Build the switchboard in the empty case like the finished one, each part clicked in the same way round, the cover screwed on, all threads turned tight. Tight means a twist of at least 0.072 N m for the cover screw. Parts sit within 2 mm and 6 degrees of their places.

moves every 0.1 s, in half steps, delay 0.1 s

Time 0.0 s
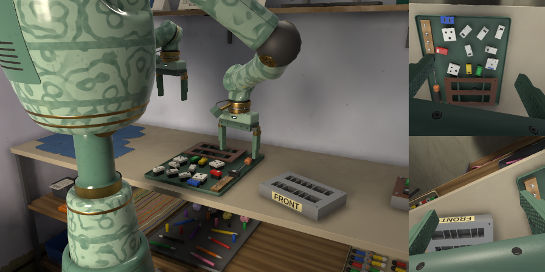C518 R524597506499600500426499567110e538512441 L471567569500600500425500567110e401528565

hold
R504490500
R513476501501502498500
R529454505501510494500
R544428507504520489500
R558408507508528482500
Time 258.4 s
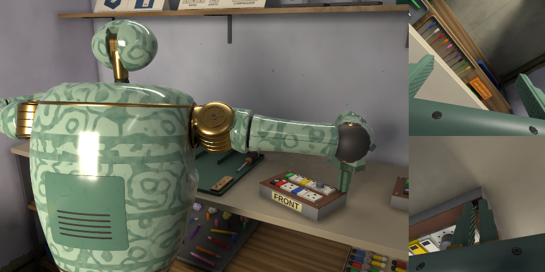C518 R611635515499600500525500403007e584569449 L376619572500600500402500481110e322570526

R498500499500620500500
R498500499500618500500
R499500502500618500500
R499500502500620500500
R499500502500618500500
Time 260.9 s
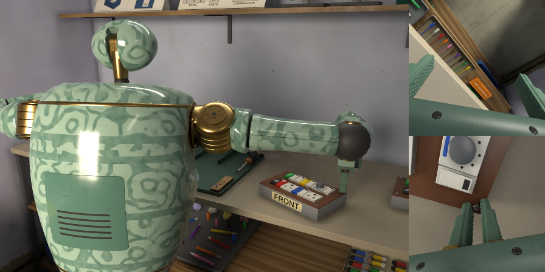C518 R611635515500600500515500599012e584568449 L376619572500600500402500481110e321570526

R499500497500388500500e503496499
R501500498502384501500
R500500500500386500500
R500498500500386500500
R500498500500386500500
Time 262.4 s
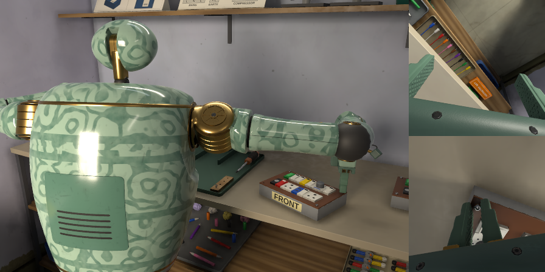C518 R611635515500600500493500400012e584569449 L376619572500600500402500481110e321570526

R498500499500386500500
R501500498500386500500
R501500498502388501500
R500500500502388501500
R500498500500388500500
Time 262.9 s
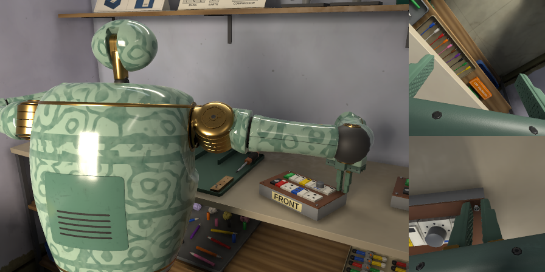C518 R611635515499600500584500446012e584570449 L376619572500600500402500481110e321570526

R500498500500402500500e502494501
R500500500500428500488
R500500500500488500500
R500500500500550500500
R500500500500590500500
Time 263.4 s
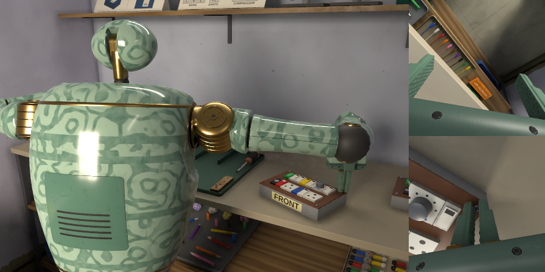C518 R611635515500600500597500477008e584570449 L376619572500600500402500481110e321570526

R500500500500610500500
R500500500500618500500
R500500500500620500500
R500500500500618500500
R500500500500618500500
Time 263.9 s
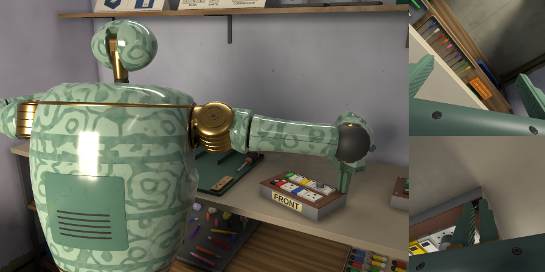C518 R611635515499600500525500403008e584570449 L376619572500600500402500481110e322570526

R500500500498618499500
R500500500498618499500
R500500500500618500500
R500500500501618498500
R500500500501618498500
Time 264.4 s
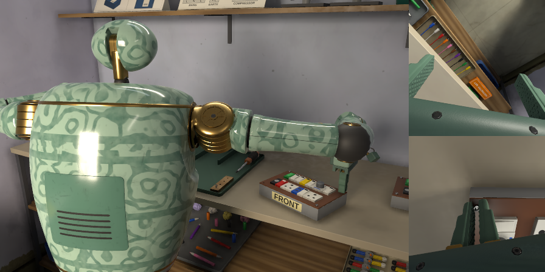C518 R611635515500600500424499436008e584570449 L376619572500600500402500481110e321570526

R500500500500618500500e503490499
R500500500500618500500
R500500500500620500500
R500500500500618500500
R500500500500618500500
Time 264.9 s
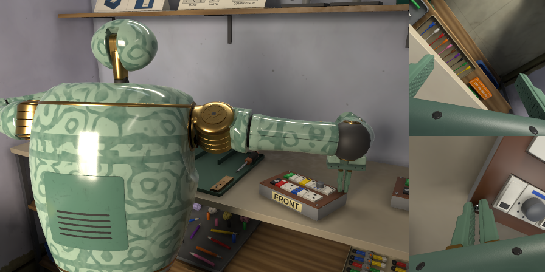C518 R611635515500600500409500541008e584568449 L376619572500600500402500481110e322570526

R500500500500618500500
R500500500500616500500
R500500500500602500500
R500500500500580500500
R500500500500548500500
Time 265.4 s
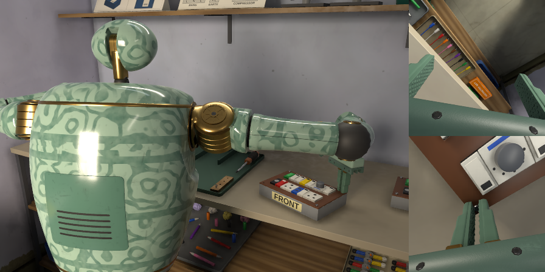C518 R611635515499600500483500599008e584568449 L376619572500600500402500481110e322570526

hold
hold
hold
R500500500500468500510
R500500500500434500505
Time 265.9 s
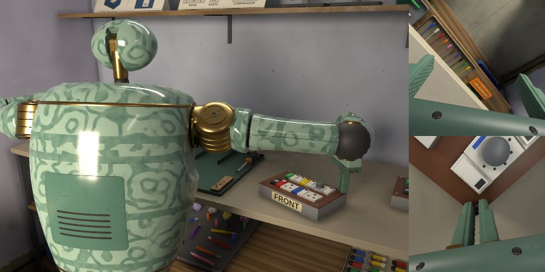C518 R611635515499600500481500598012e584568449 L376619572500600500402500481110e322570526

R500500500500412500500
R500500500500396500500
R500498500502386501500
R501498498502386501500e501498498
R501500498500388500500
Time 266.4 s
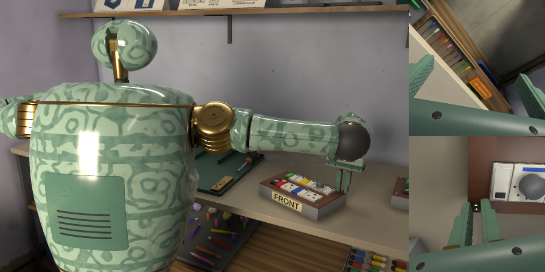C518 R611635515499600500408499540013e584569449 L376619572500600500402500481110e321570526

R498500499500386500500
R500498500500388500500
R500498500500386500500
R500498500500386500500
R501498498502388501500
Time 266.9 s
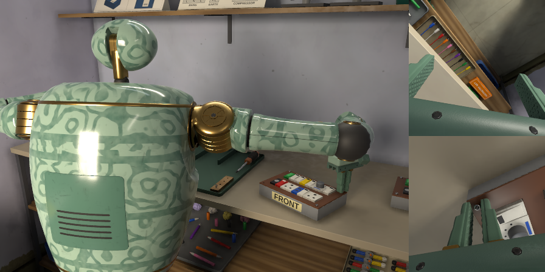C518 R611635515499600499422499438013e584569450 L376619572500600500402500481110e322570526

R499500497502388501500
R498500499500386500500e501498498
R500498500501384498500
R500498500500388500500
R501498498500402500500
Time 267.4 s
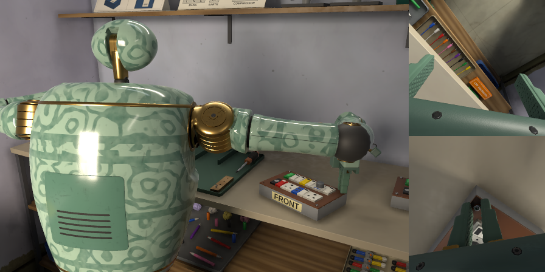C518 R611635515500600500517500401013e584569449 L376619572500600500402500481110e322570526

R501500498500430500487
R500500500502488501500
R500498500500546500500
R500498500500584500500
R500500500500604500500
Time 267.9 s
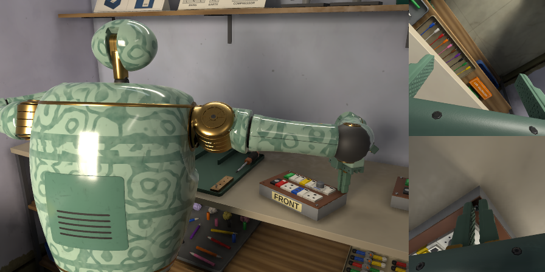C518 R611635515499600500512500401007e584570449 L376619572500600500402500481110e322570526

R500500500501610498500
R500500500500610500500
R500500500500612500500
R500500500500612500500e503490502
R499500502500612500500
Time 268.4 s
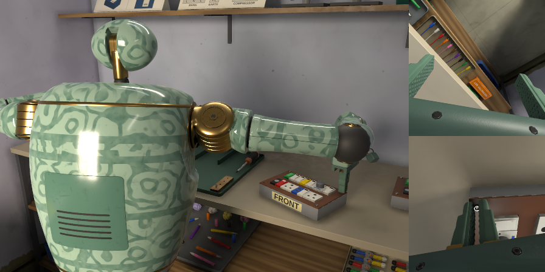C518 R611635515499600500420500440007e584569449 L376619572500600500402500481110e322570526

R499500502500610500500
R499500502500610500500
R499500502500610500500
R499500502500612500500
R499500502500612500500
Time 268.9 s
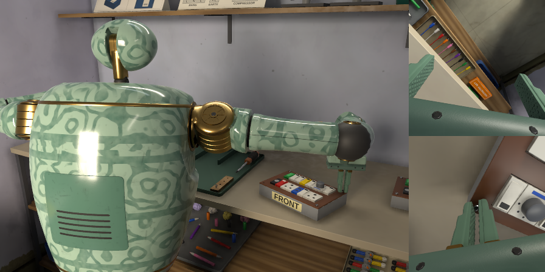C518 R611635515500600499408500539007e584568449 L376619572500600500402500481110e322570526

R502500501500612500500
R502500501500610500500
R502500501501612498500
R502500501501612498500
R502500501501612498500
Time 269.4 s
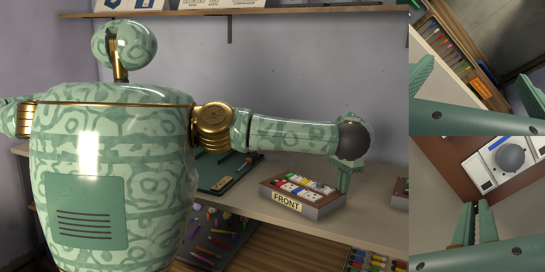C518 R611635515499600499489500599007e584568449 L376619572500600500402500481110e321570526

R502500501501610498500
R502500501500610500500
R500500500500608500500
R500500500501594498500
R500500500501576498500
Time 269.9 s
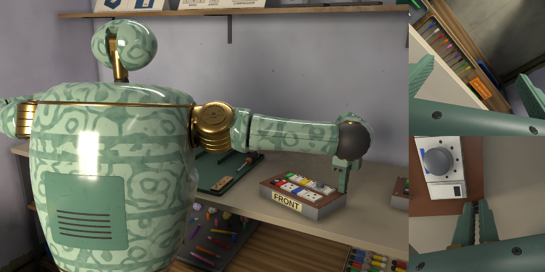C518 R611635515499600500578501563007e584568449 L376619572500600500402500481110e322570526

R500500500500544500500
hold
hold
R500500500500468500510
R500500500500434500505
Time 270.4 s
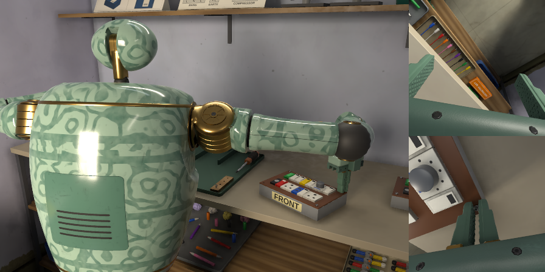C518 R611635515500600500584500555018e584568449 L376619572500600500402500481110e322570526

R500502500500410500500
R501500498500394500500
R501498498500388500500
R500500500500384500500
R500500500500386500500
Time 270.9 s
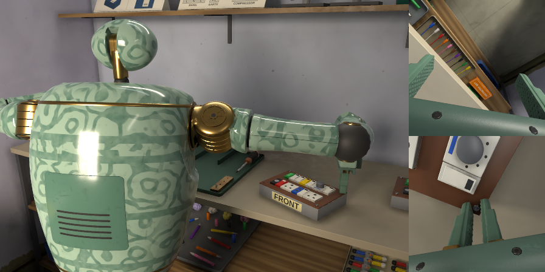C518 R611636515500600500502500600012e584569449 L376619572500600500402500481110e322570526

R499500497500386500500
R499498497500386500500
R500498500500386500500
R500498500500386500500e502494501
R500500500500386500500
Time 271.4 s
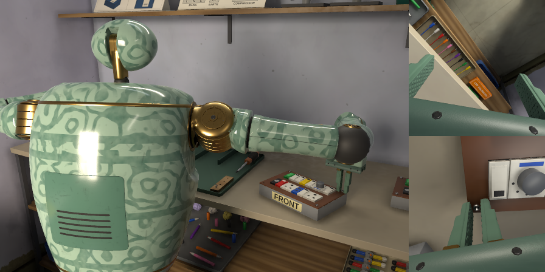C518 R611636515500600500413500548012e584570449 L376619572500600500402500481110e322570526

R498500499500386500500
R500498500500386500500
R501500498500384500500
R500498500500388500500
R500498500500404500500
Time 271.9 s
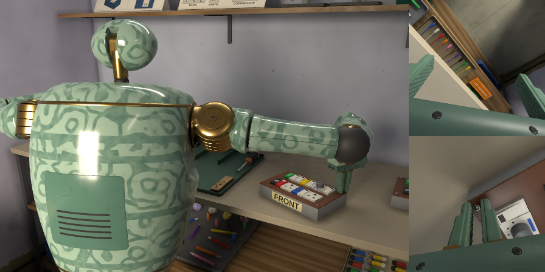C518 R611636515499600500416500446012e584570449 L376619572500600500402500481110e322570526

R500500500500426500488
R501500498500486500500
R501498498500546500500
R501498498500586500500
R501498498500606500500
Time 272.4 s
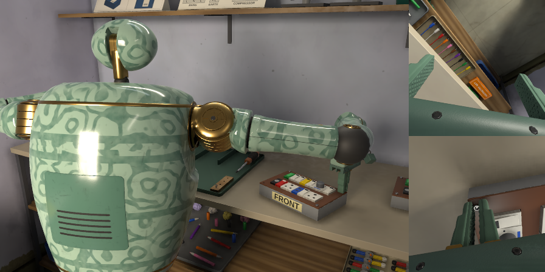C518 R611636515499600500414499449008e584571449 L376619572500600500402500481110e321570526

R499498497498614499500
R498498499498612499500
R498498499500612500500
R498498499500612500500
R498500499500614500500
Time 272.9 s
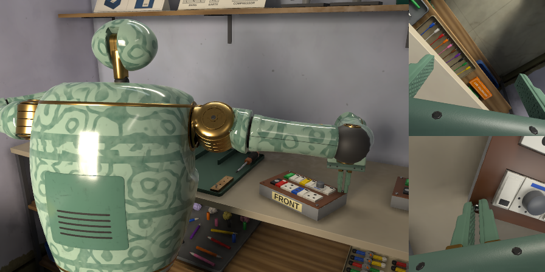C518 R611636515500600500414500551008e584570449 L376619572500600500402500481110e322570526

R498500499500614500500
R498500499500612500500
R498500499500612500500
R498500499500614500500
R498500499500612500500
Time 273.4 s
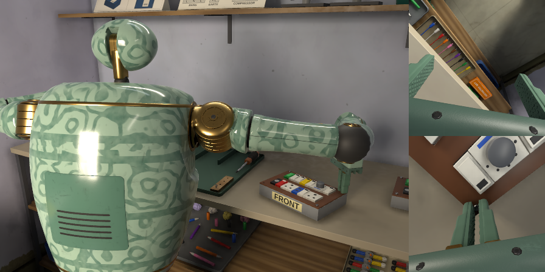C518 R611636515500600500505500600008e584570449 L376619572500600500402500481110e322570526

R498500499500612500500e503492502
R498500499500610500500
R497500501500596500500
R497500501500576500500
R497500501502544501500
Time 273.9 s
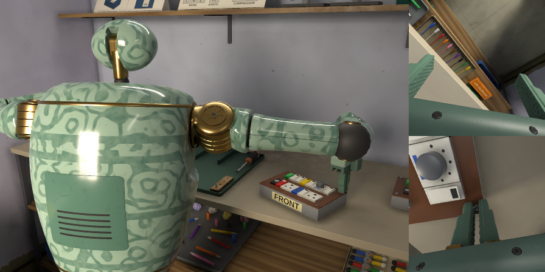C518 R611636515500600499583501556008e584568449 L376618572500600500402500481110e322570526

hold
R499500502500502500500
hold
hold
R500500500500500500500
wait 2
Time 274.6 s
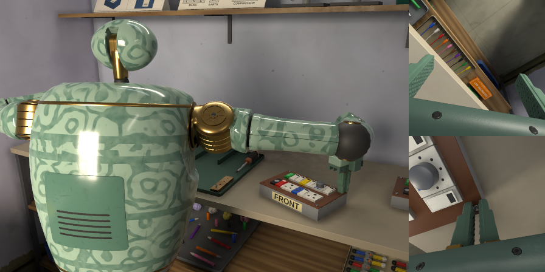C518 R611636515500600499586500550008e584568450 L376619572500600500402500481110e321570526

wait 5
R500500500500494500510
R500500500502468501505
R500500500502436501500
R498498499500410500500
R498498499500394500500
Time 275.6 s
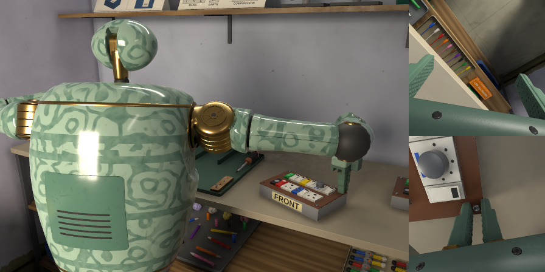C518 R611636515500600500557500582013e584569449 L376619572500600500402500481110e321570526

R500500500500388500500
R500498500500386500500
R499498497500386500500
R499498497500384500500
R500500500500386500500
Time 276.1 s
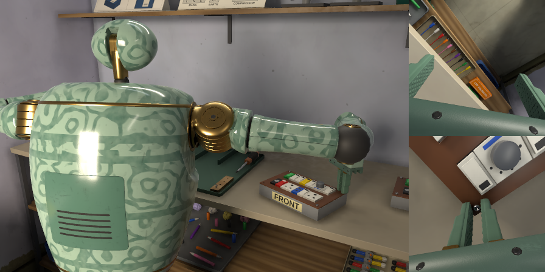C518 R611636515500600500455500589013e583571449 L376619572500600500402500481110e322570526

R500500500499386502500
R500498500500386500500e502494501
R501498498500386500500
R501498498500386500500
R500498500500386500500
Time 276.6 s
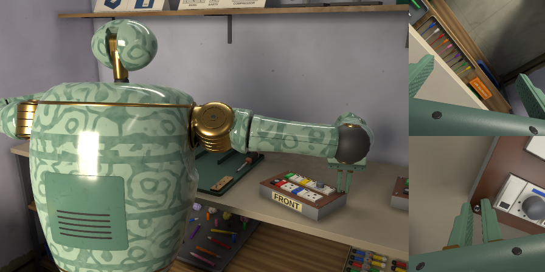C518 R611636515499600500400499503013e584570449 L376619572500600500402500481110e322570526

R498500499500386500500
R499498497500386500500
R501498498500402500500
R500500500500428500487
R500498500500486500500
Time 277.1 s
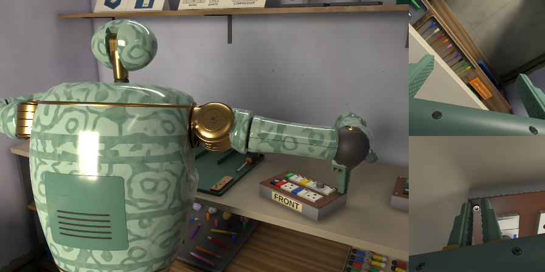C518 R611635515499600500439499421011e583572449 L376619572500600500402500481110e322570526

R500498500500544500500
R498500499500584500500
R498498499500602500500
R498498499500610500500
R498498499500610500500
